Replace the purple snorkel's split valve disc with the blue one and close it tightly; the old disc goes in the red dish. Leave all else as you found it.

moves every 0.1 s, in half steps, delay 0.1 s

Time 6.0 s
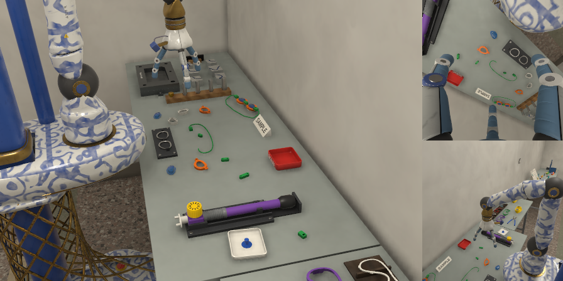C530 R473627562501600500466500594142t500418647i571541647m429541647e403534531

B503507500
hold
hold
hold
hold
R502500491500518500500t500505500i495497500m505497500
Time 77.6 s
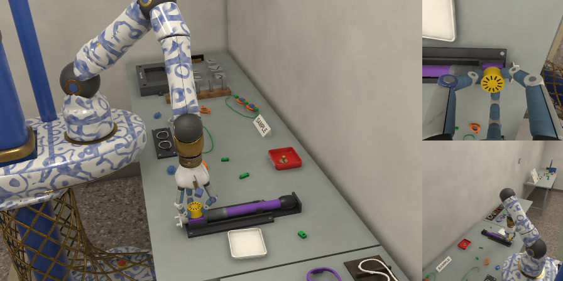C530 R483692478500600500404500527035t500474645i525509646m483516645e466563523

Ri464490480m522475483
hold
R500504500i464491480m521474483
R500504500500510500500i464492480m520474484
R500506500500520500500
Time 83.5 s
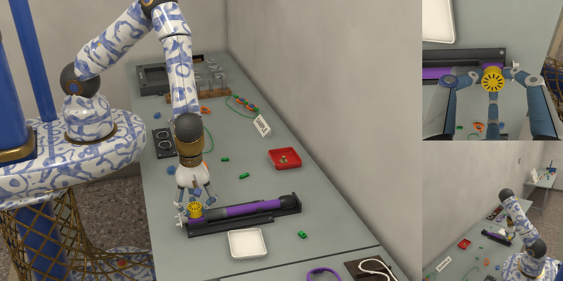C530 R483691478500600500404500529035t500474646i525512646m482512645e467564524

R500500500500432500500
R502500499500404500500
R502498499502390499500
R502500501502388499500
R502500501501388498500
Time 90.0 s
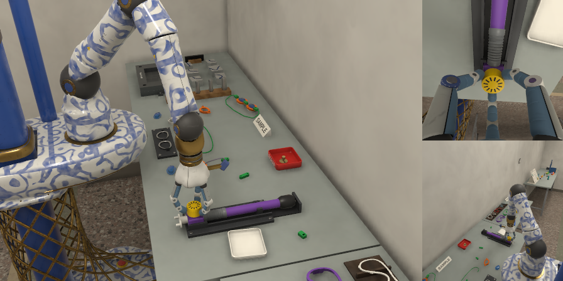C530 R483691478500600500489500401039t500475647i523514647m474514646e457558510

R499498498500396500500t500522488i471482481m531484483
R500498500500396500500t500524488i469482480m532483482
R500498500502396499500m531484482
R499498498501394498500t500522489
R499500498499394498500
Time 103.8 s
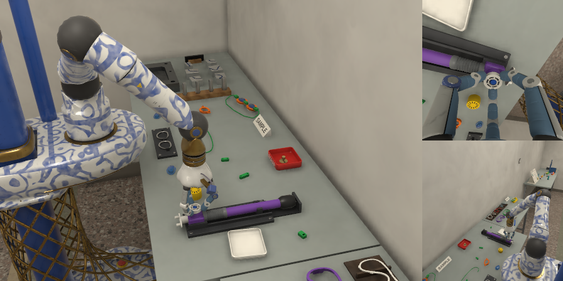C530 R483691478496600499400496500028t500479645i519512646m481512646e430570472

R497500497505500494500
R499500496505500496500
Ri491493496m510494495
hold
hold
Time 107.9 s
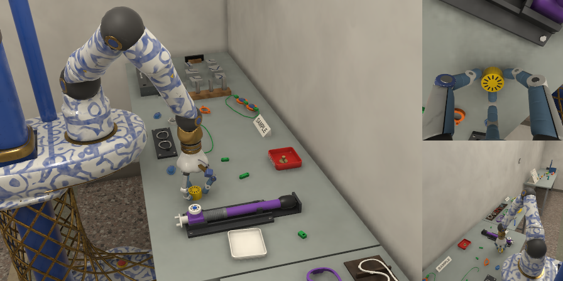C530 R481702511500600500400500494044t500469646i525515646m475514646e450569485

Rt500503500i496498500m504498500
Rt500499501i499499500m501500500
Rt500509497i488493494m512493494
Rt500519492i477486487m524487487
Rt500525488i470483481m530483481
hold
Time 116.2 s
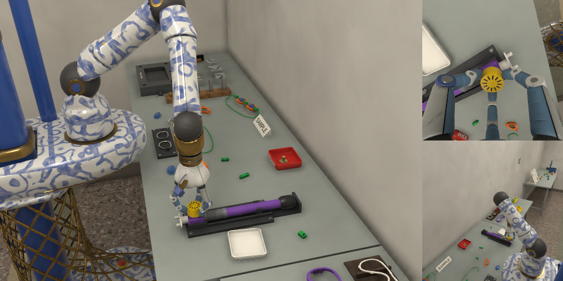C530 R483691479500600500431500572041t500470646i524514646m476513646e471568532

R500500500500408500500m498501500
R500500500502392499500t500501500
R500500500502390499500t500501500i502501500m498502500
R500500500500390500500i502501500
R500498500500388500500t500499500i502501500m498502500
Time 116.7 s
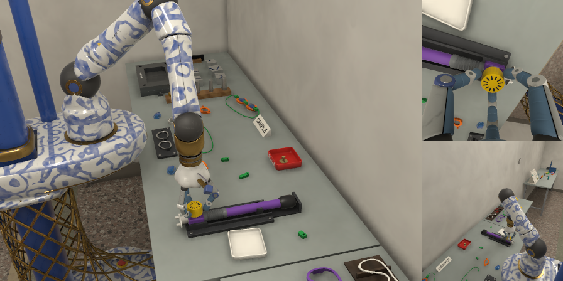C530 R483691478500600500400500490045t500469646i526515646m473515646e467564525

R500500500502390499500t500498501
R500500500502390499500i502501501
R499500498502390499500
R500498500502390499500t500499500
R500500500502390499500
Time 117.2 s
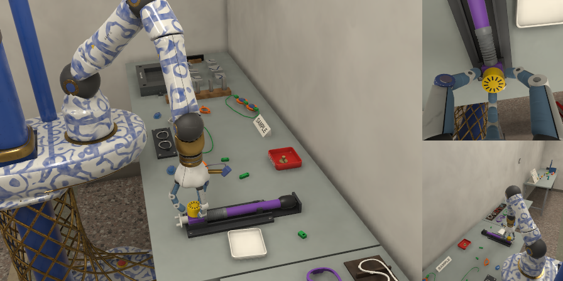C530 R483691478500600500460500408050t500467647i529517647m472516646e461560516

R498500501502390499500
R500498500502390499500
R500500500502390499500
R500500500502392499500
R499500498501392498500
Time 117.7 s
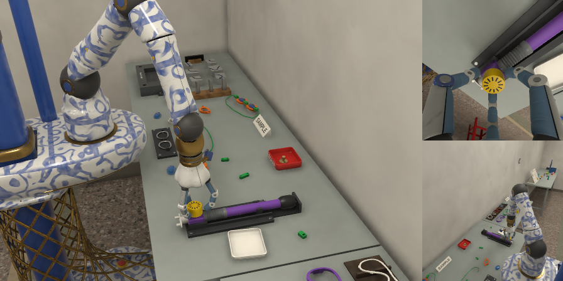C530 R483691478499600500561501421051t500466646i529517647m472516646e455558507

R500500500499390498500
R500500500500390500500
R500498500502390499500
R500498500502392499500
R500500500500392500500
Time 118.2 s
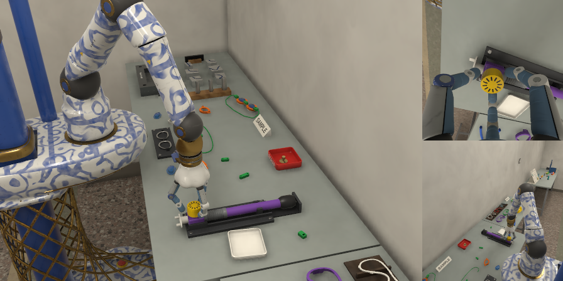C530 R483691478500600500599500514051t500466646i529517647m472516646e449557499

R500500500500390500500
R500500500502390499500
R500500500502390499500
R498500501502390499500
R500500500499390498500
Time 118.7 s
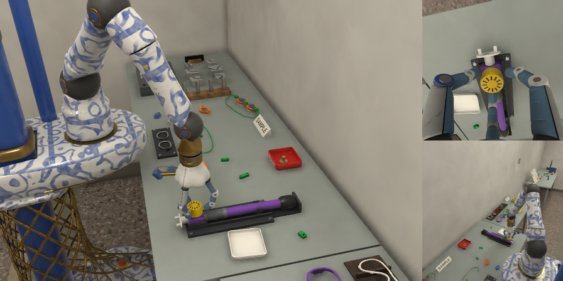C530 R483691478499600500536500593051t500466646i529517647m472516646e443559491

R500500500499390498500
R500500500502392499500
R499500498502392499500
R499500498499390498500
R499500502499390498500
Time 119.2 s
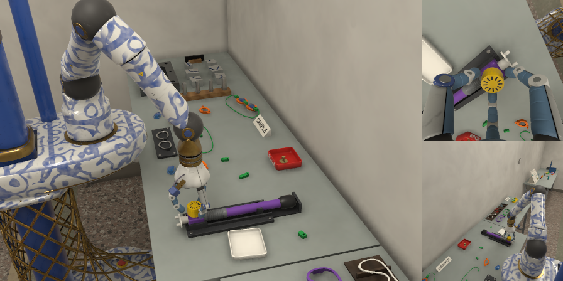C530 R483691478500600500436500577051t500466646i529517647m472516646e436562482

R501498502502394499500t500502500i497498499m501499500e471520465
R499500498502406499500t500504500i495497499m503498500
R499500498500426500500t500504500
R500500500500458500500t500504500i496498500m503498500
R500500500500486500500t500504500i496498500m503498500
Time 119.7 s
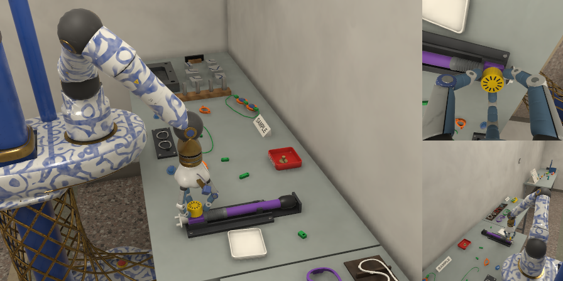C530 R483691478499600500400499503043t500470646i525514646m474515646e430566474

Rt500504500m503498500
Rt500499500i499499500m503498500
R501500502500506500500t500505498i494496497m506497498
R501502502500528500500t500515494i482489491m517490492
R500506500500554500500t500524489i471484483m527484484
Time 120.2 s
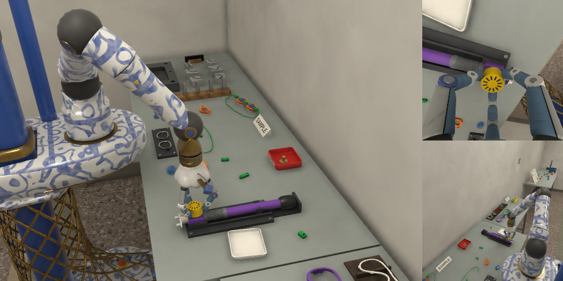C530 R483691478499600500400499505038t500473646i523513646m477514646e430567474

R500506500500578500500t500525488i469483481m529482482
R498506501500594500500
R498504501500598500500m528482483
R498504501499600502500
R500504500499600502500
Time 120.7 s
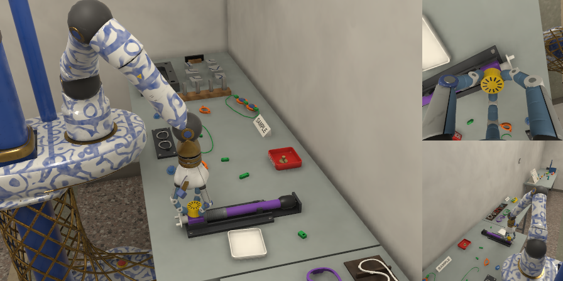C530 R482691478500600500434500575035t500474645i522512645m478513645e435563480

R498504501501602502500
R498504501500602500500
R498504501499600502500
R498504501501600502500
R500504500501602502500
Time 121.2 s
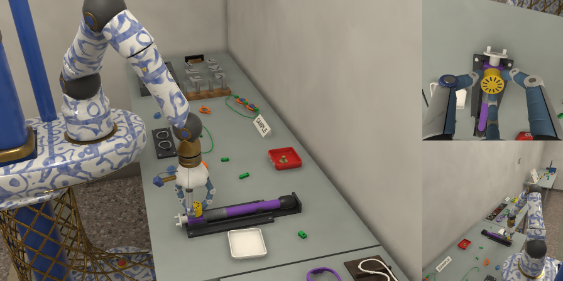C530 R482691478500600500523500597035t500474645i521512645m478513645e441560488

R498504501499600502500
R499504502499600502500
R501504502500600500500i470484482m527481483
R500504500500600500500
R499506502501600502500
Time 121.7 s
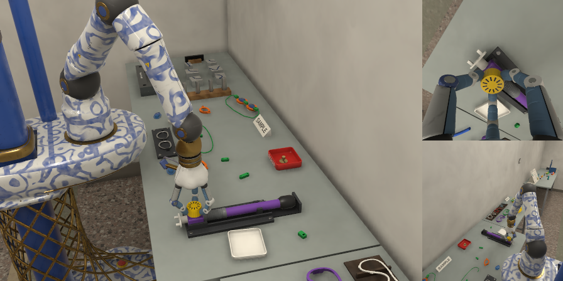C530 R483692478500600500593500537035t500474645i521512645m478513645e447558496

R501504502501600502500
R501504502501602502500
R499506502499602502500
R498504501499600502500
R499504502500598500500
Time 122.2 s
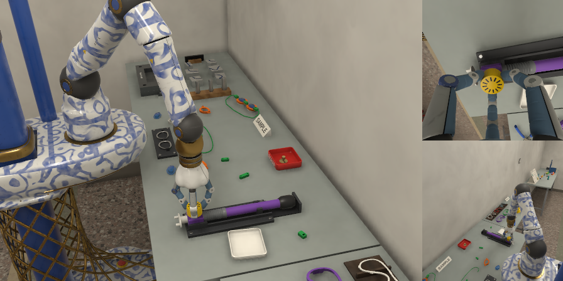C530 R483692478500600500584500446035t500474645i521513645m477513645e453558503

R499506502500592500500
R499504502500580500500
R499504502501562502500
R499506502501548502500
R499506502500542500500
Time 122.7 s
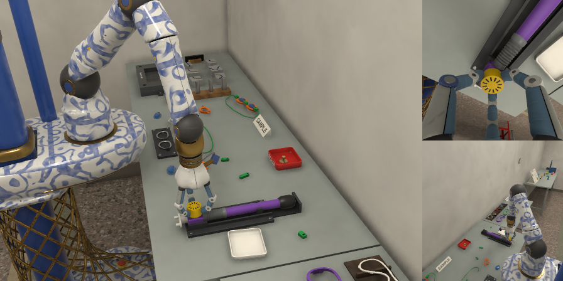C530 R483692478500600500526500403035t500474645i521513645m477513645e457559509

R499504502500540500500
R499504502500538500500
R499504502500538500500
R499506502501538502500
R499506502501540502500
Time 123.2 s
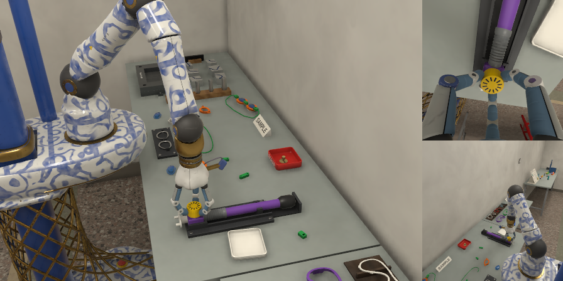C530 R483692478500600500489500401035t500474645i521513645m477513645e459559512

R499504504500540500500
R499504504500538500500i472483483m529482482
R499506502500532500500
R499506502500524500500
R501504502500522500500
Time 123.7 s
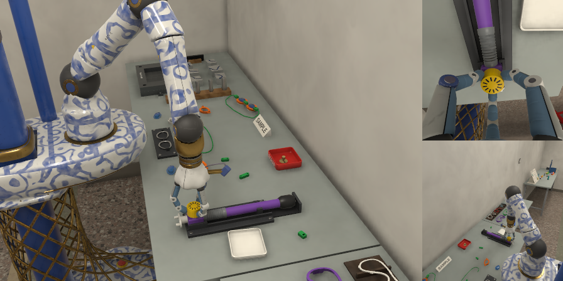C530 R483692478500600500456500410035t500475645i521512645m478513645e461560515

R501504504501520502500
R501504504501520502500
R501504502500522500500
R499506502500522500500
R499504502500520500500
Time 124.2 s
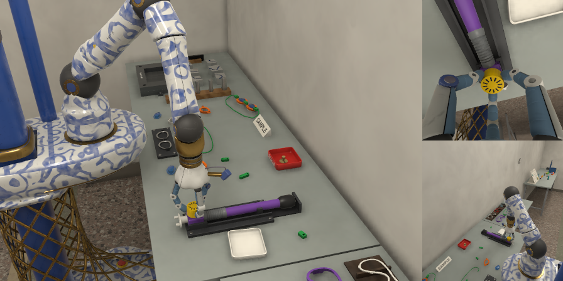C530 R483692478500600500439500421035t500475645i521512645m478513645e463561518

R501504504502520499500
R501506502502520499500t500523489i470484482m528480482
R501506502500520500500
R501504504501520502500
R499504504501522502500
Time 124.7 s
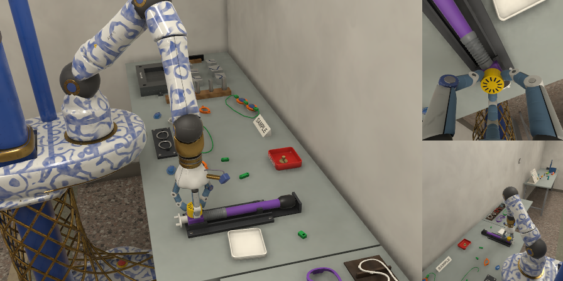C530 R483692478500600500425500434035t500475645i521512645m478514645e464562519

R501506502500522500500
R501504502500522500500i469487482m526478482
R501504502500520500500
R501504502500516500500i467489482m523476482
R501504502500512500500i466491481
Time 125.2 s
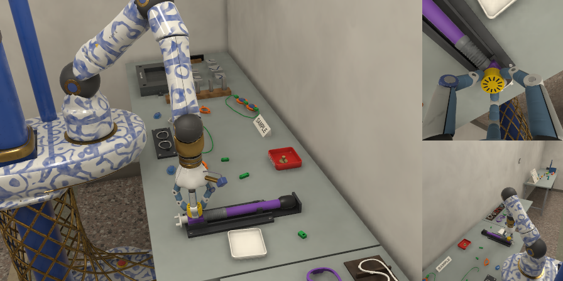C530 R483692478500600500414500449035t500475645i524509645m481516645e465562521

R501506502500510500500m522474482
R500500500500498500500
Ri465493481m521472482
hold
Ri465494481m521472482
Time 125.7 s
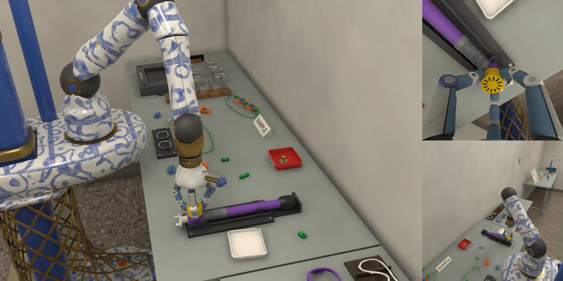C530 R483692478500600499414500449035t500474645i523509645m480516645e465562521

hold
Rt500517493i473495488m516479489
Rt500505499i492499498m505493498
R500500500502502499500t500499500i501500500m500501500
Rt500499500m499500500
Rt500498500i501501500m498500500
R500502500500500500500i501502500m498500500
R500500500500498500500t500494500i506505500m493502500
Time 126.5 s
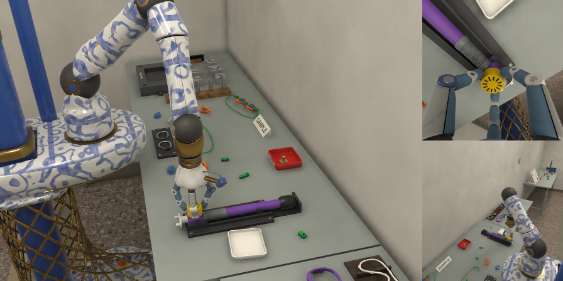C530 R483692478500600500414500449040t500471646i526510646m479518646e465562521

R500500500t500488500i511510500m486504500
R500494500i509509500m488503500
R500474500m492502501
R499446502500496500500i501503501m497500501
R495416504500488500500t500494501i505504501m494503501
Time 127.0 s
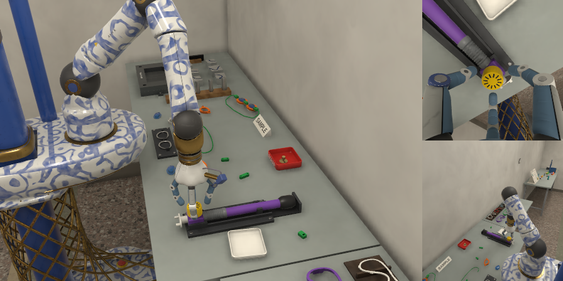C530 R483688478500600500414500448065t500460646i536520646m466521646e463561522

R488398510501478502500t500489500i509506500m490505500
R471408521501462502500t500484500i513508500m486508500
R459428531500452500500t500486500i512507500m487507500
R460460528501460502500
R469486522501472502500t500496500
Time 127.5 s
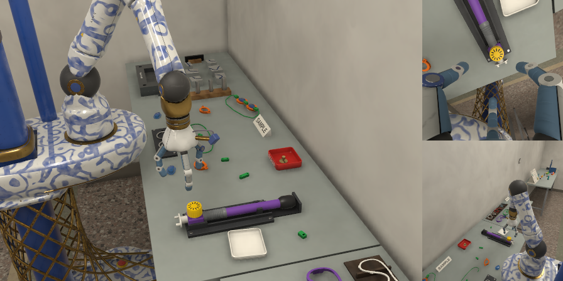C530 R476665483501600500434501425098t500443647i549528647m451529647e445545530

R485498513501486502500
hold
hold
R500500500
hold
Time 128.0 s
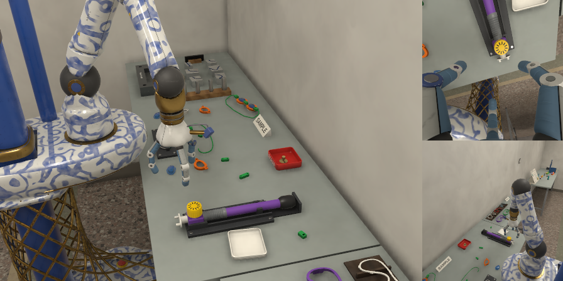C530 R473664486500600500441500419103t500440647i551529647m449530647e440543531

hold
hold
hold
hold
hold
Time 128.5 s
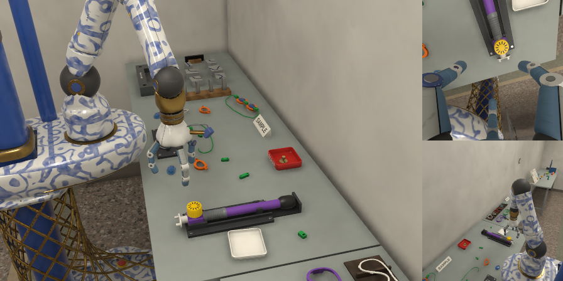C530 R473664486500600500441500419103t500440647i551529647m449530647e440543531

hold
hold
hold
hold
hold
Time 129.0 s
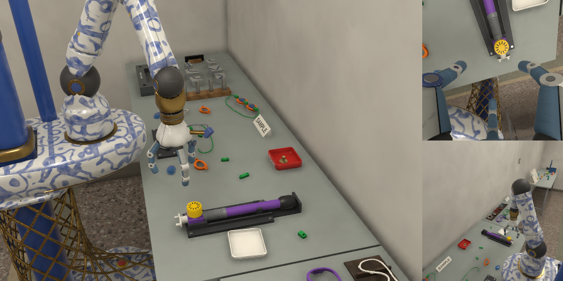C530 R473664486500600500441500419103t500440647i551529647m449530647e440543531

done
